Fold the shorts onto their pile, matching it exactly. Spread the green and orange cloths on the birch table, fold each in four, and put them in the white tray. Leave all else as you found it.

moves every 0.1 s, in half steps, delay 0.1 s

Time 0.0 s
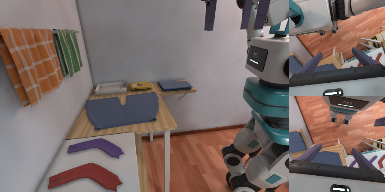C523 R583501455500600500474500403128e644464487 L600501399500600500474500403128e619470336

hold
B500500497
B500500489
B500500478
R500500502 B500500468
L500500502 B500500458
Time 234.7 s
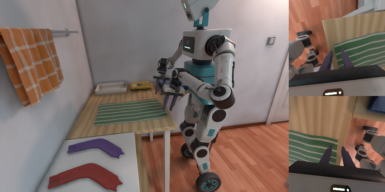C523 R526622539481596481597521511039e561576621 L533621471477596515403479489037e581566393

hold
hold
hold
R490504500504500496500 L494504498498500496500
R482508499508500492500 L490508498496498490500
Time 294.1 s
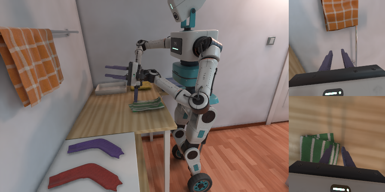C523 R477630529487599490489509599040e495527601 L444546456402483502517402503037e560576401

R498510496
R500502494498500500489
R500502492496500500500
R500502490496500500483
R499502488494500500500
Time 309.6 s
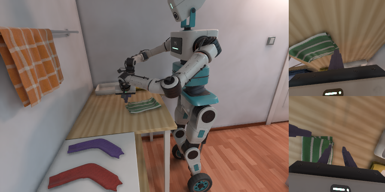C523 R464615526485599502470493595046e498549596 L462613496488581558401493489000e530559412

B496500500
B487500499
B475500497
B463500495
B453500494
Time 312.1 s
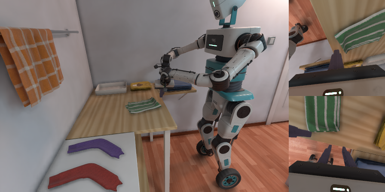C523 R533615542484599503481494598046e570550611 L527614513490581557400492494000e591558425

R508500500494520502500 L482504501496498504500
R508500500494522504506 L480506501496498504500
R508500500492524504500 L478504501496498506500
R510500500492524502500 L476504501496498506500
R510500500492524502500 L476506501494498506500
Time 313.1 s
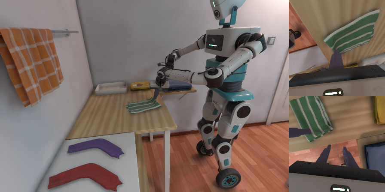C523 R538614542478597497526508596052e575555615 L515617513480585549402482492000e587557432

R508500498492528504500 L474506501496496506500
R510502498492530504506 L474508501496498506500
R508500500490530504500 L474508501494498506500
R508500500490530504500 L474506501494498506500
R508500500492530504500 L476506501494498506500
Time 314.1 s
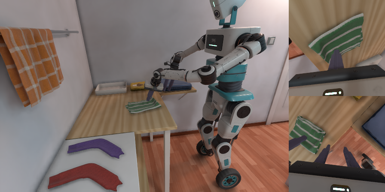C523 R542615541468595497573527563058e580562616 L501621514469586539405470490000e582556442

R506500498490532504500 L478506501494498506500
R504500500492532504506 L480506501494498506500
R504500500492532504500 L482504501496498504500
R504500498490530504500 L484504501498498504500
R504502498494520502500 L490502500
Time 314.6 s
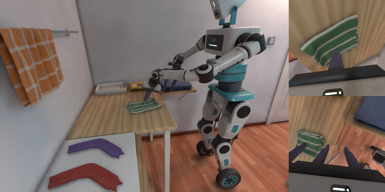C523 R544614541463593499587535534064e582567614 L495622514464586535407465489000e581555447

R502500500
hold
L500500500498500500500
hold
R500500500500502500500 L498500500
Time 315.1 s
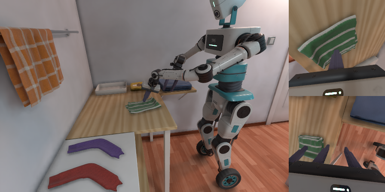C523 R544614541462592500589537525064e583568613 L494623514463586534407464489000e581555448

R502500498496514502500 L492500500500500502500
R504500498492526504503 L488502501498500502500
R504500498490532504500 L492508500
R502500498490532506504 L498512500
R502500496490526508500 L500516500
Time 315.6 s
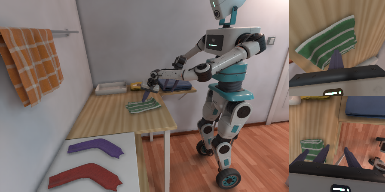C523 R545614540460592502591540508064e584571611 L492623514462586533408463490000e580554450

R500500494492518510505 L500518500500500502500
R498504494495504516500 L500518500
R498506490495490524500 L500518498
R497508488497482528500 L500516500
R497512484497482528503 L500512500
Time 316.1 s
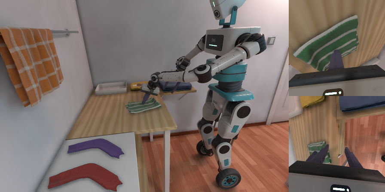C523 R544615539447585500585552495069e588574612 L492628514461586533408462490000e581556451

R497516482497482526500 L500508500
R497518484497482526500
R497518482497482526500
R499520482497484524500
R499520482497484524500
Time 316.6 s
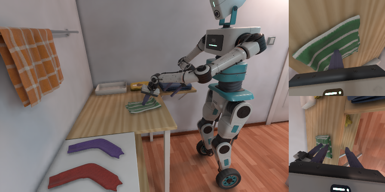C523 R544619534428569487568573507072e594576618 L492630514461586533408462490000e581557452

R499518484497484524503
R499516486497484524500
R497514488497486522505
R495514488497490522500e510504504
R494512490495494522506
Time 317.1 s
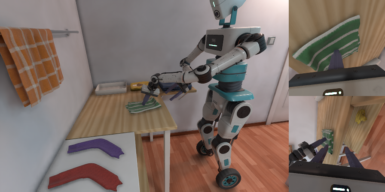C523 R543624530417550475548586514072e600577621 L492630514461586533408462490000e581557452

R490510490493496522500 L500500500
R488510493493498522500
R484508493493500522500
R482508493493500520500
R482508493493500518500
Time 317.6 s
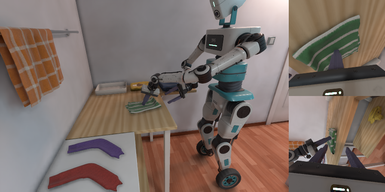C523 R540627527409529470528596510078e603581618 L492630514461586533408462490000e581557452

R482508495495500516503
hold
R498502500500500502500
hold
R500500500
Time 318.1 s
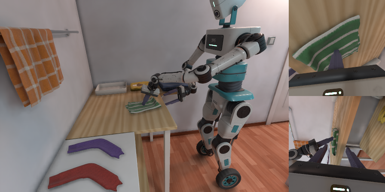C523 R537629526407518468517598506081e603584614 L492630514461586533408462490000e581557452

hold
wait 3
R498500502
R496500502
hold
hold
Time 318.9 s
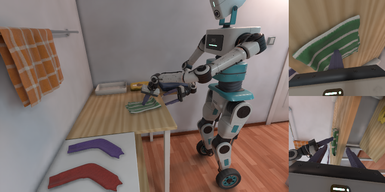C523 R536629526407518468517598506081e603583615 L492630514461586533408462490000e581557452

hold
L500502500
hold
L500502500
L500504500
L504504502500500498500
L508502504
L512502505500500498500
L516504503500500496500
L518504503e500498490
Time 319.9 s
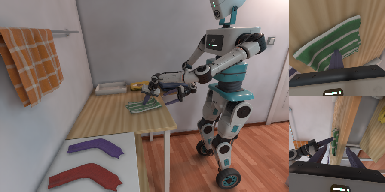C523 R536629526407518469517598506081e603583615 L494630515462586533408463490000e581557452

L518504505502500496500
hold
L504502502500500498500
L502502500
hold
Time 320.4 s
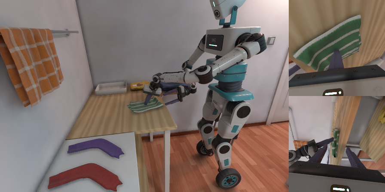C523 R536629526407518469517598506081e603583615 L497630516464587534407465489000e582557450

L502502500500500498500
L508504502500500496500
L514504505500500494500
L522504507502500492500
L529504511502500490500
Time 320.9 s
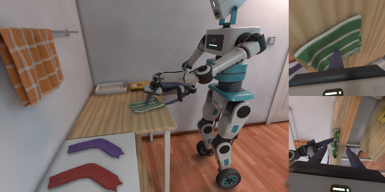C523 R536629526407518469517598506081e603583615 L499630516466588534406468489000e582557450

L533504511500500490500
L537504510500500490500
L537504510502500490500
L535504510501500488500
L535504512501500488500
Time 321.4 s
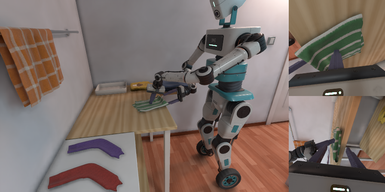C523 R536629526407518468517598506081e603583615 L508630519474590535403476489000e582558448

R500500500 L537504512502500490500
L533504511502500492500
L528504509500500492500
L530504507500500492500
L532504507500502494500
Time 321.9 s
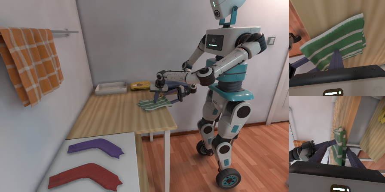C523 R536629526407518469517598506081e603583615 L516631522481592535402484488000e583559447

L520504503500500496500
hold
hold
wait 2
R500498500498500502492
R502498498498498506485
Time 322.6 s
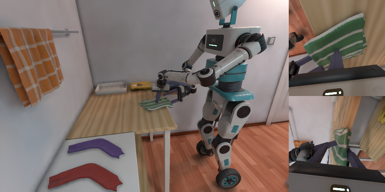C523 R536629526407518469517598506081e603583615 L520631523483592536402486488000e584560446

R502498498498498506500
R502498498498498506478
R502498498496498506500
R502498498496498506493
R500498498498498506500
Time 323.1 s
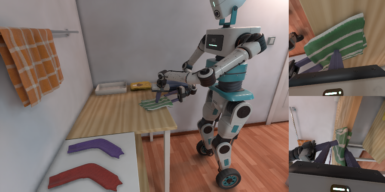C523 R537628526406512467511599504059e604584614 L520631523483592536402486488000e584560446

R500498498498498506494
R500498498498498506500 L504504502500500498500
R500498500498498504500 L508504502
R500498500 L514504503500500496500
L516504505
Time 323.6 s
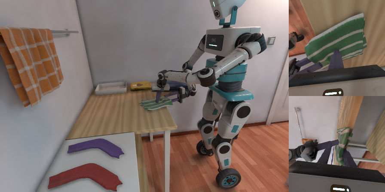C523 R537627525407506465505600502046e604585613 L520631523484592536402487488000e584560446

L516504505502500496500e498498496
L516504505502500494500
L514504503500500494500
L514504505500502496500
L512504503500502496500
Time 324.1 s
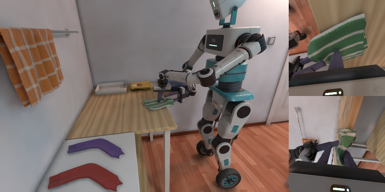C523 R537627525407506465505600502046e604585613 L524631524487592536401491488000e584560445

L510504502
hold
hold
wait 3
R504500502
R508500502
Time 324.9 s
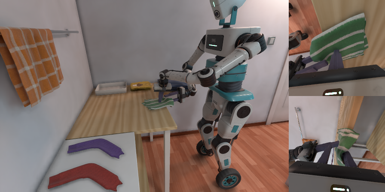C523 R537627525407506465505600502046e604585613 L526631525489592536401492489000e584560445

R510500504
R510500506
R510500504
R510500504e498500500
R510500504
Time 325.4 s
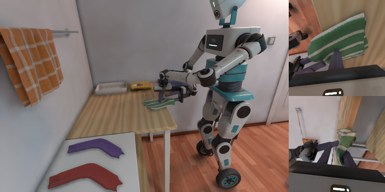C523 R540627526407506465505600502046e605585614 L526631525489592536401492489000e584560445

R506500502
hold
hold
R500500500
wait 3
R502504500500500502497
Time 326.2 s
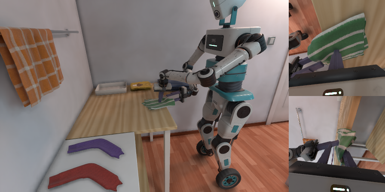C523 R541627527407506465505600502046e605584615 L526631525489592536401492489000e584560445

R502508502
R502510502
R502510500
R504510500500500498497
R504508502
